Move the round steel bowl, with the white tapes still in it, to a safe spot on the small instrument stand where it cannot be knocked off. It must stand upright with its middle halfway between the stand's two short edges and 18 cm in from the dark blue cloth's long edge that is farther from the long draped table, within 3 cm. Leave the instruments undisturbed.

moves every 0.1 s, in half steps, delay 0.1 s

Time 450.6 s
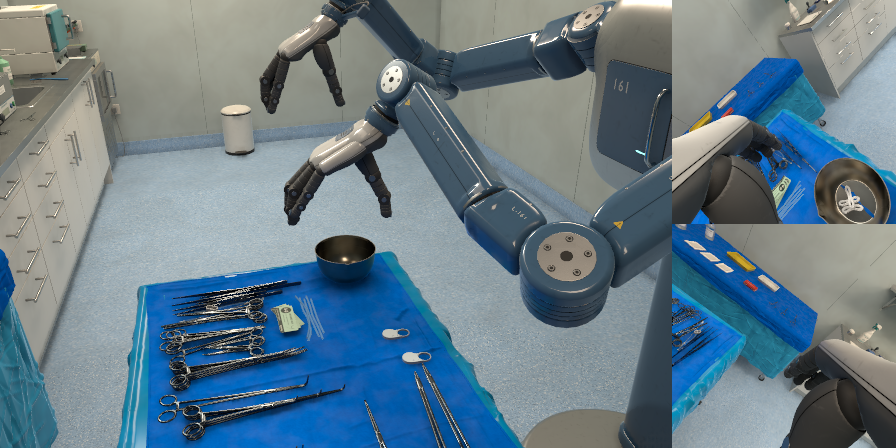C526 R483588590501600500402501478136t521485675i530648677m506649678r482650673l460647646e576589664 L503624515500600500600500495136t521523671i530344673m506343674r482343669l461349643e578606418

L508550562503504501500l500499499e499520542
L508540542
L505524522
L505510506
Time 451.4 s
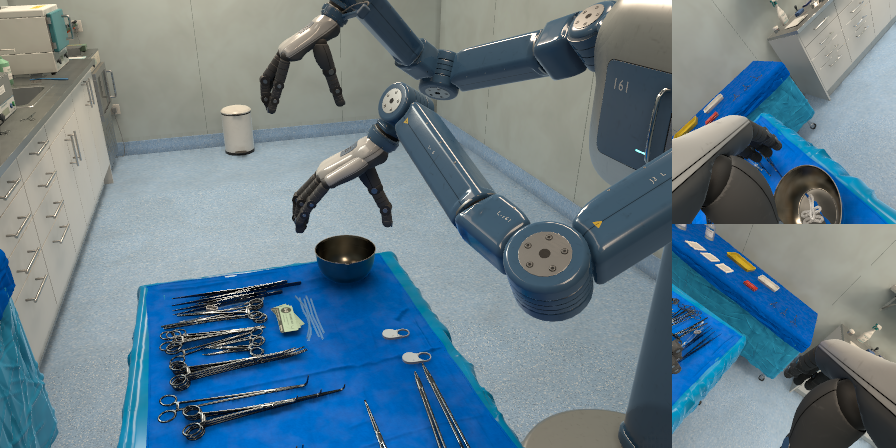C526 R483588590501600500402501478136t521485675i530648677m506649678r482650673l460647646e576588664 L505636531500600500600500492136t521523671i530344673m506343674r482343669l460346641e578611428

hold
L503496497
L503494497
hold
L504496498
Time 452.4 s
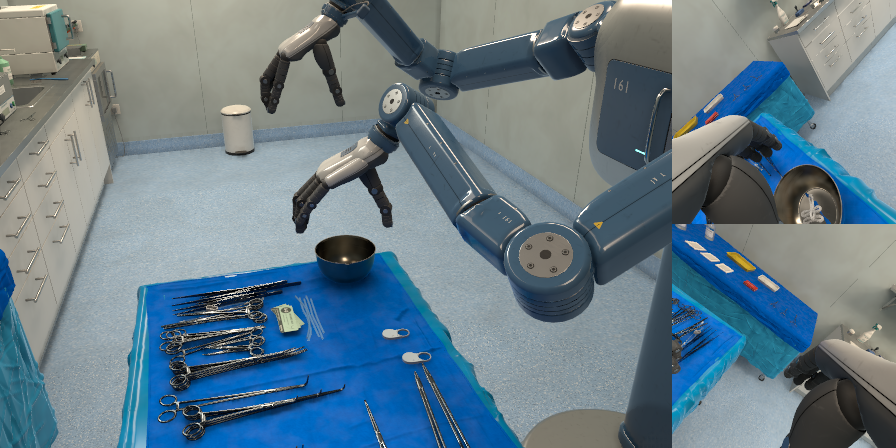C526 R483588590501600500402501478136t521485675i530648677m506649678r482650673l460647646e576589664 L505637530500600500600500492136t521523671i530344673m506343674r482343669l460346641e578612428

L503556497
L504558498498502501500
L502550499e511516500
L504538498e507512501
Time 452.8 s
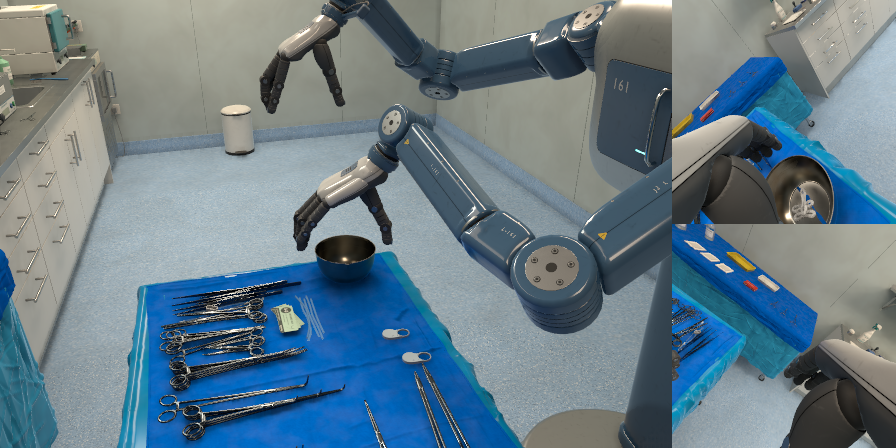C526 R483588590501600500402501478136t521485675i530648677m506649678r482650673l460647646e576589664 L505648530500600500600500491136t521523671i530344673m506343674r482343669l460346641e582616427

L504528498e507510501
hold
L501502497
hold
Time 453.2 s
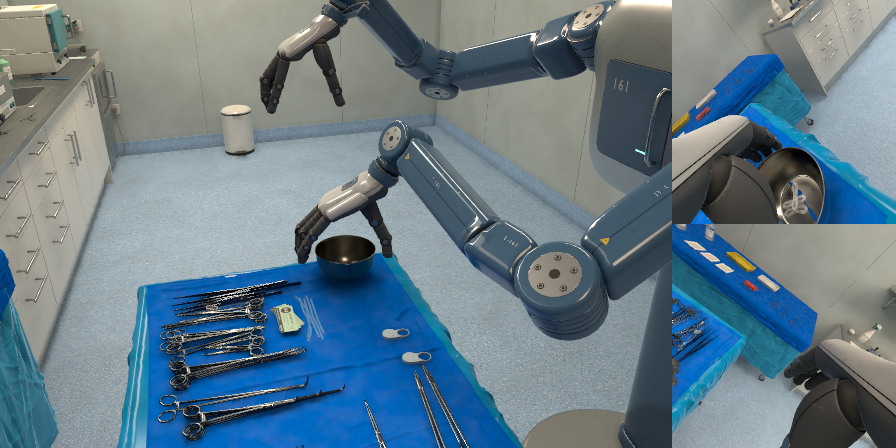C526 R483588590501600500402501478136t521485675i530648677m506649678r482650673l460647646e576588664 L505655530500600499600500491136t521523671i530344673m506343674r482343669l460346641e583618427

hold
Lt500498501i500504502m500503501r500502501l500502502
Lt500495503i500508504m500506503r500506503l500506504
Lt500492504i500510504m500509503r500509504l500508505
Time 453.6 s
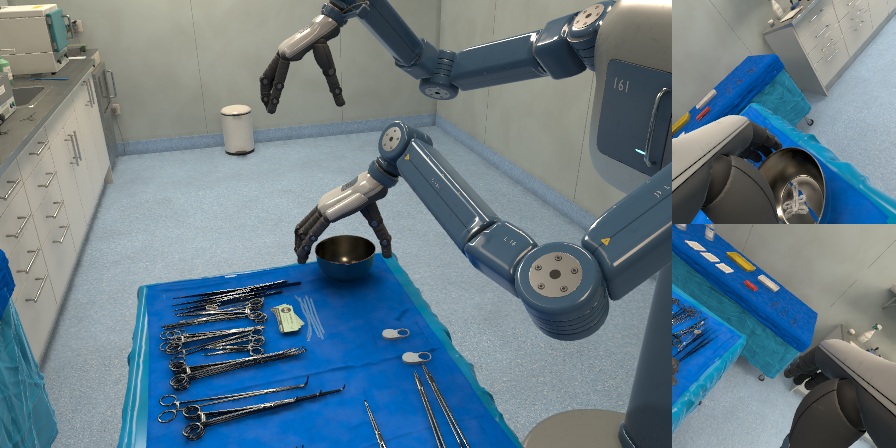C526 R483588590501600500402501478136t521485675i530648677m506649678r482650673l460647646e576588664 L505655530500600500600500491136t521522672i530346674m506345675r482344669l460347642e583619427

Lt500490504i500511503m500510503r500510503l500508505
Lt500489503i500511501m500511501r500510501l500508505
Lt500491501i500501500m500509500r500510500
Lt500505498m500509500r500510500l500505503
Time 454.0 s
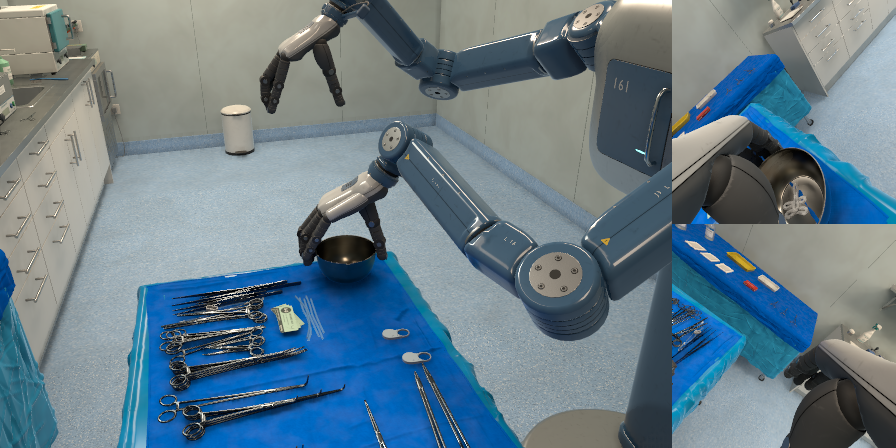C526 R483588590501600500402501478136t521485675i530648677m506649678r482650673l460647646e576588664 L505655530500600500600500491130t521511676i530360678m506358678r482357673l460358648e583619427

Lt500508498m500509500r500510500l500506503
Lm500506500r500505500l501508503
Lt500484503i500506501m500501500r499500500l500502501
Lt501468505i500513503m500502501r500498500
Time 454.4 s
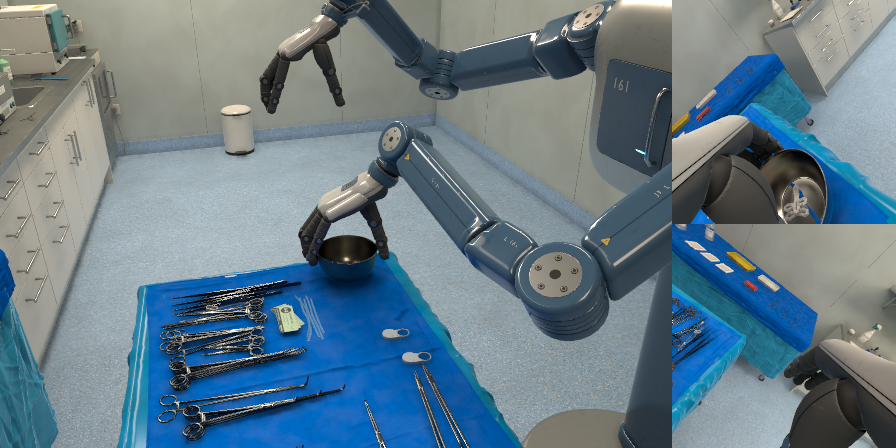C526 R483588590501600500402501478136t521485675i530648677m506649678r482650673l460647646e576588664 L505655530500600500600500491134t521517675i530356678m506367678r482367672l461366652e583619427

Lt501457503i499519503m500506500
Lt501463502i499519503m500514500
Li499521503
hold
L504498498
hold
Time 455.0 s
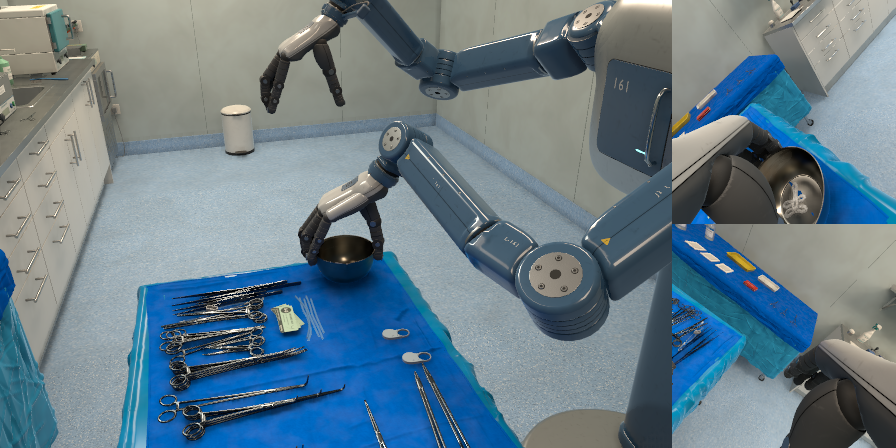C526 R483588590501600500402501478136t521485675i530648677m506649678r482650673l460647646e576588664 L505654530500600500600500491121t521503677i530359678m505363678r482366673l460364652e583619427

hold
L502496499
L501482497
L502466495
L501454488
L503458483
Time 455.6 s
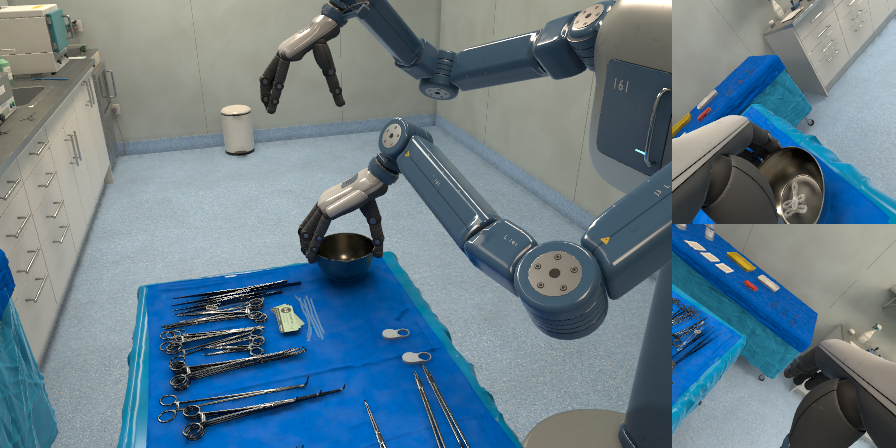C526 R483588590501600500402501478136t521485675i530648677m506649678r482650673l460647646e576588664 L505652530500600500600500491120t521503677i530359678m505363678r482366673l460364652e583618427

L502472486
hold
hold
hold
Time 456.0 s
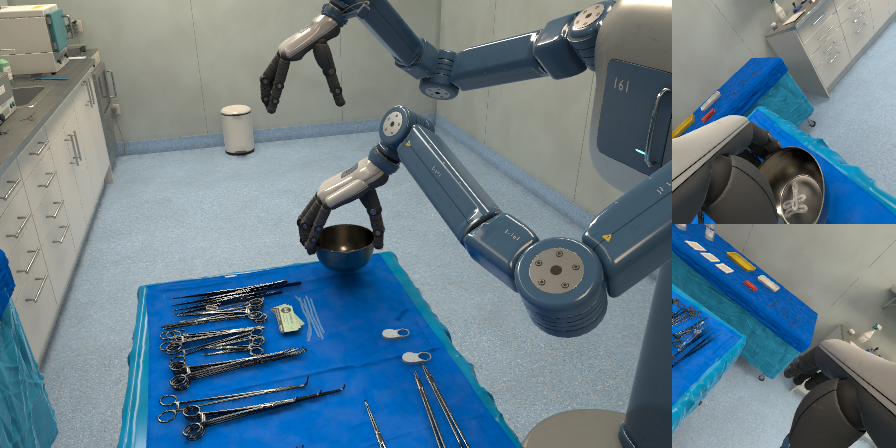C526 R483588590501600500402501478136t521485675i530648677m506649678r482650673l460647646e576588664 L505646527500600500600500491120t521503677i530359678m505363678r482366673l460364652e582616425

hold
L503496483
L503496463t499468501
L502496442e513496455
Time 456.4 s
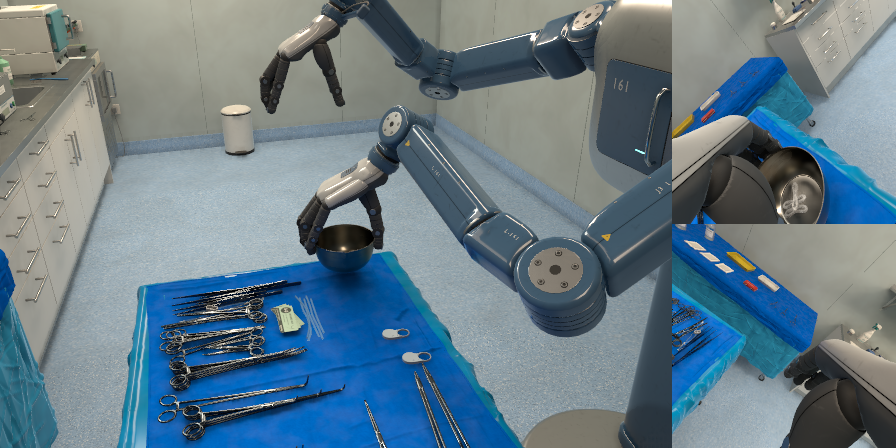C526 R483588590501600500402501478136t521485675i530648677m506649678r482650673l460647646e576588664 L505647527500600499600500491120t522503677i530359678m505363678r482366673l460364652e582616424

L502494427e517494444
L500494412e523494435
L500494403e530496430
L501496399e533494428
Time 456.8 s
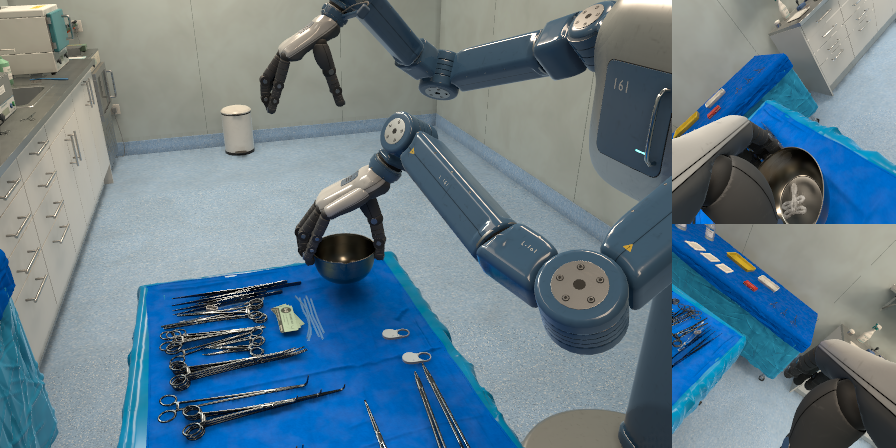C526 R483588590501600500402501478136t521485675i530648677m506649678r482650673l460647646e576589664 L504646513499600500600501491120t520503677i530360678m505363678r482366673l460364652e586615413

L501494399e536492429
L502496398e537490431
L501496399t502468502m501516500e538488433
L502498398e539488436
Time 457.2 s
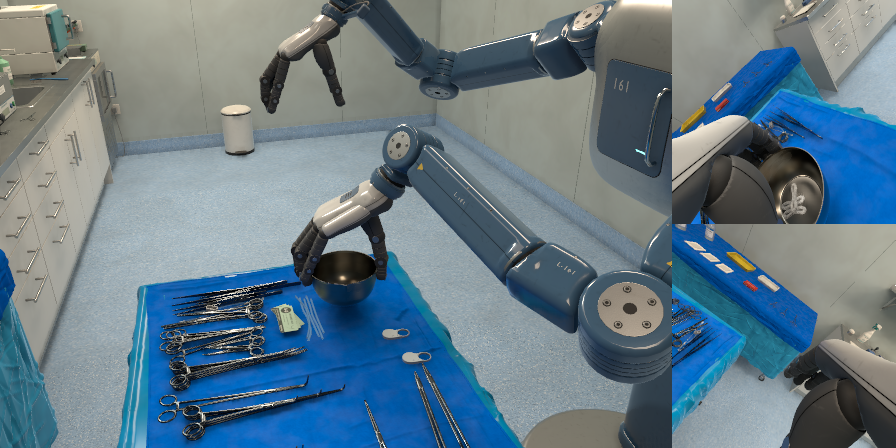C526 R483588590501600500402501478136t521485675i530648677m506649678r482650673l460647646e577588664 L504646493499600500600501491120t520503677i530360678m505363678r482366672l460364652e594614397

L501498401e541486440
L501500405e541488444
L501506410e540490452
L502512420e537494459
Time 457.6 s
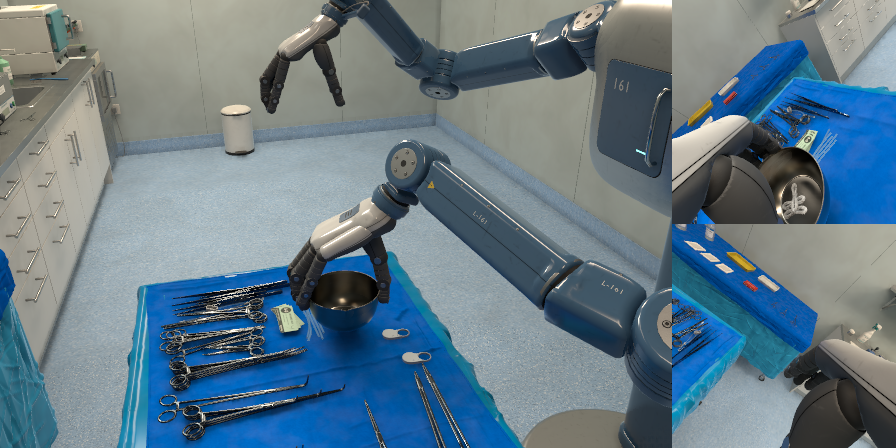C526 R483588590501600500402501478136t521485675i530648677m506649678r482650673l460647646e577588664 L504646473500600500600500491120t521503677i530360678m506363678r482366673l460364652e603611383

L502520436e531496471
L502526460
L503530477
L504526489
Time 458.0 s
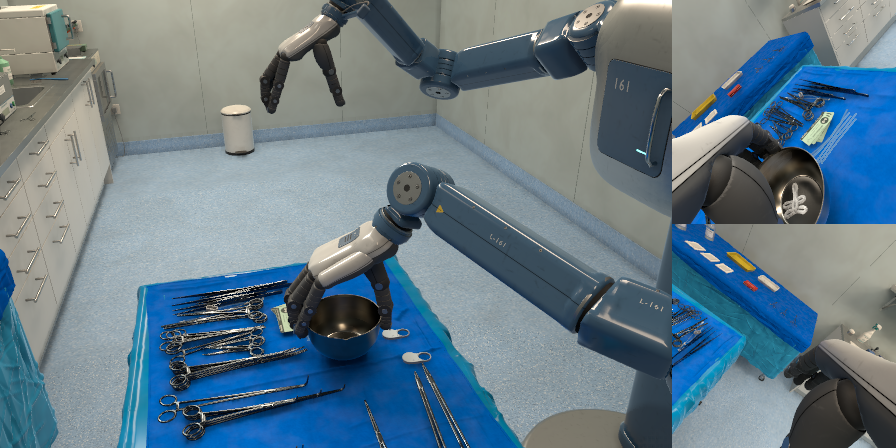C526 R483588590501600500402501478136t521485675i530648677m506649678r482650673l460647646e577588664 L503650459500600500600500491120t521503677i530360678m506363678r482366672l460364652e611611376

L502520495t502468502i498521503
hold
hold
hold
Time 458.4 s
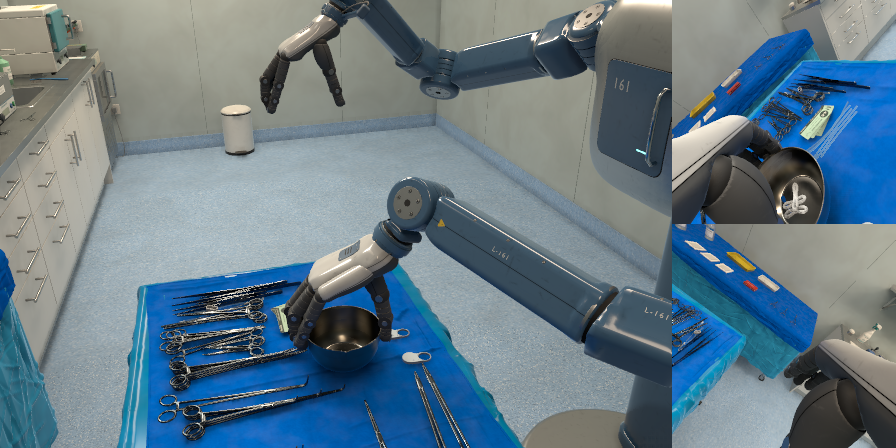C526 R483588590501600500402501478136t521485675i530648677m506649678r482650673l460647646e577588664 L503655458500600500600500491120t521504677i530360678m506363678r482366672l460364652e612612376

L504502498t501476502i499515503m501511500
Lt500492501i500505501m500504500
Lt500501500i500500501m500499500
Li500500501r500499500l500499500
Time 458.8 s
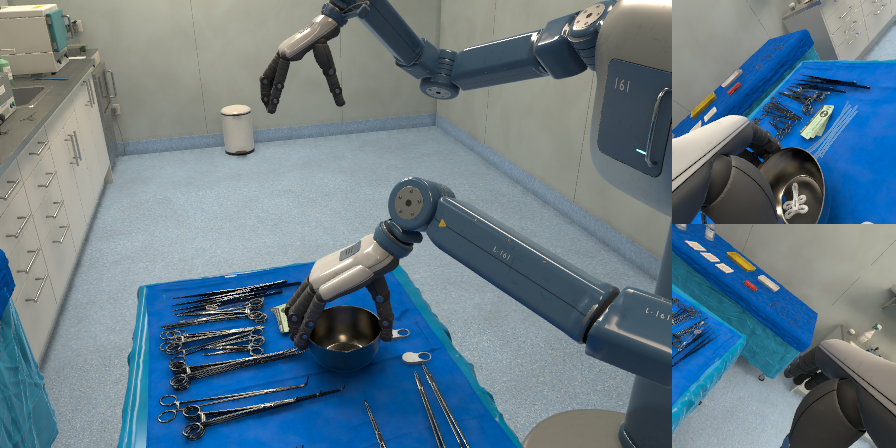C526 R483588590501600500402501478136t521485675i530648677m506649678r482650673l460647646e577588664 L503655458499600500600501491123t521505676i530359678m505363678r482366673l460364652e613612376

Li499500500m500499500r500498500l500499499
Lt500499501i500502500m500499500r500498500l500498499
Lt500500501i500499500m500497500r500496500l499495498
Lt501504500i500496499m500492500r500492500l499491496
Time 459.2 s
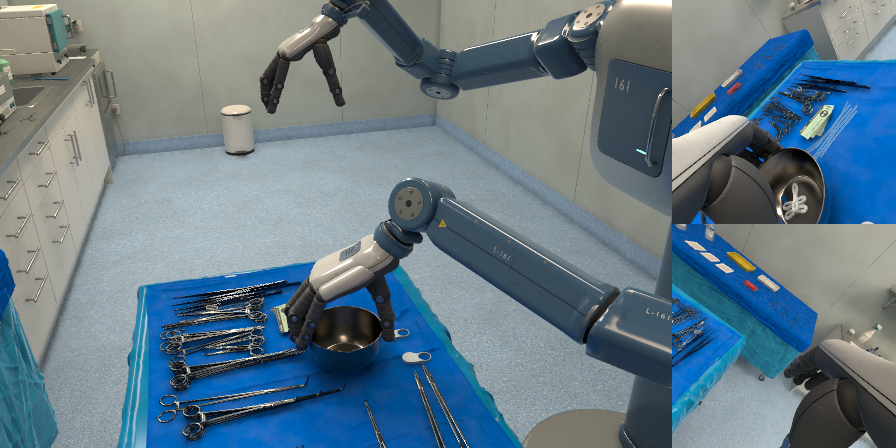C526 R483588590501600500402501478136t521485675i530648677m506649678r482650673l460647646e577588664 L503655458499600500600501491128t521509676i530357678m505362678r482364673l461366652e613612376

Lt501509498i500491496m500489499r500486500l499488494
Lt501509497i500492496r500490499
Li500491496r500494499l500494497
Lt500501500i500490495
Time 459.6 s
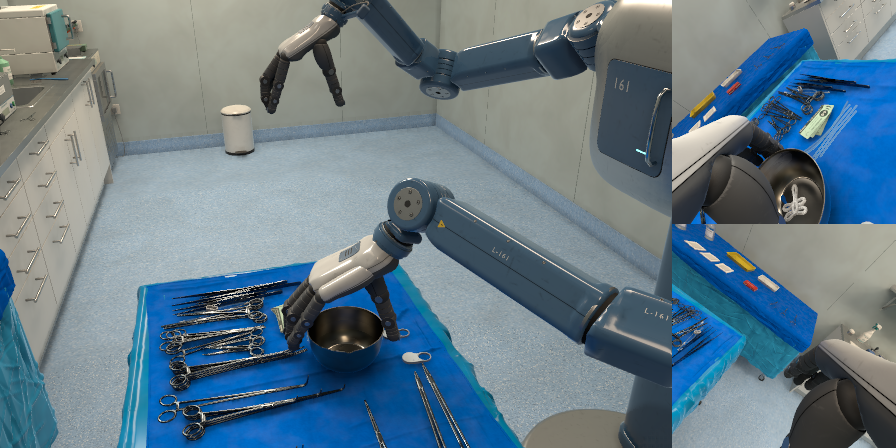C526 R483588590501600500402501478136t521485675i530648677m506649678r482650673l460647646e577588664 L503655458500600500600500491136t522518674i530351677m505351677r482351672l460353646e612612376

Lt499499501i500494497r500499500
Lt499498501i500498499
hold
Li501499499
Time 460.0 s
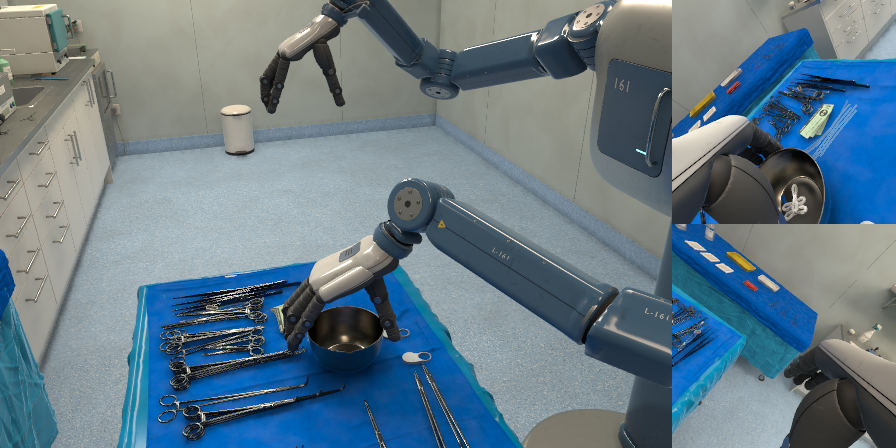C526 R483588590501600500402501478136t521485675i530648677m506649678r482650673l460647646e577588664 L503655458500600500600500491136t521518675i529352677m505350677r482349672l460353646e612612376

Li501497499
L504494498i501495498m500499500r500499500
L504476498t500504497i500489494m500495498r500496498l500495497
L502452499i500492495r500496498
L503422497i500497498l500495497
